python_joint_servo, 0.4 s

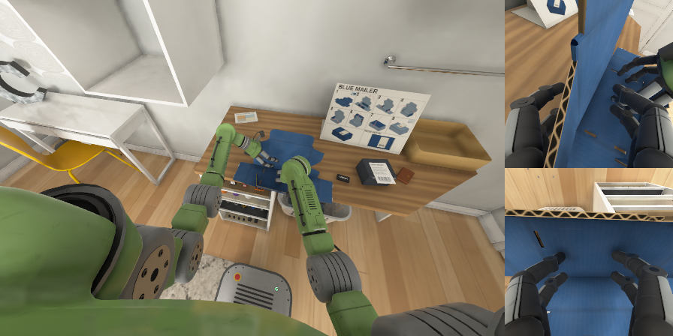R joints -22 -19 73 45 17 -92 -42, 564 -76 25, 41 1 -91, -2 100 1, 68, tips 18 -42 147, 18 42 147, -18 43 147, -18 -43 147. L joints 6 15 41 39 86 -104 53, 637 25 90, 20 -76 -61, -92 -36 14, 69, tips 18 43 147, 18 -43 147, -18 -31 146, -18 43 147. Torso joints 700. Base. Camera 100 -31 722, 57 17 -80, 24 -97 -3
right.servo_j([-0.381, -0.330, 1.276, 0.786, 0.302, -1.602, -0.731])
right.gripper.move(0.068)
right.move_thumb(0.018, -0.042, 0.147)
right.move_index(0.018, 0.042, 0.147)
right.move_middle(-0.018, 0.043, 0.147)
right.move_ring(-0.018, -0.043, 0.147)
left.servo_j([0.103, 0.257, 0.721, 0.688, 1.498, -1.819, 0.929])
left.gripper.move(0.069)
left.move_thumb(0.018, 0.043, 0.147)
left.move_index(0.018, -0.043, 0.147)
left.move_middle(-0.018, -0.031, 0.146)
left.move_ring(-0.018, 0.043, 0.147)
torso.move(0.700)
base.move(0.000, 0.000, 0.000)

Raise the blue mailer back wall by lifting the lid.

right.servo_j([-0.387, -0.322, 1.242, 0.774, 0.277, -1.569, -0.733])
right.gripper.move(0.086)
right.move_thumb(0.019, -0.045, 0.147)
right.move_index(0.018, 0.057, 0.148)
left.servo_j([0.054, 0.285, 0.710, 0.641, 1.347, -1.538, 1.233])
left.gripper.move(0.070)
left.move_thumb(0.018, 0.042, 0.146)
left.move_middle(-0.018, -0.043, 0.146)
left.move_ring(-0.018, 0.042, 0.147)
torso.move(0.699)
